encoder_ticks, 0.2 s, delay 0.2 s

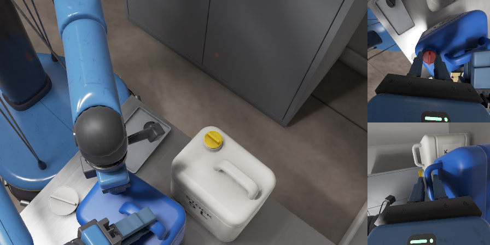R joints 14 45 38 71 -90 166, 697 -154 245, 19 93 -32, 5 -33 -94, 24. L joints -34 52 52 0 -103 -87, 599 -135 241, 0 0 -100, 86 -51 1, 30. Torso joints 758. Camera 867 -271 1135, -26 32 -91, 73 68 3
2210,2561,2479,2859,1021,3932,24,1661,2635,2640,2048,873,1061,30,758

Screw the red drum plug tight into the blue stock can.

2211,2561,2484,2855,1018,3936,34,1661,2636,2639,2049,872,1059,30,758
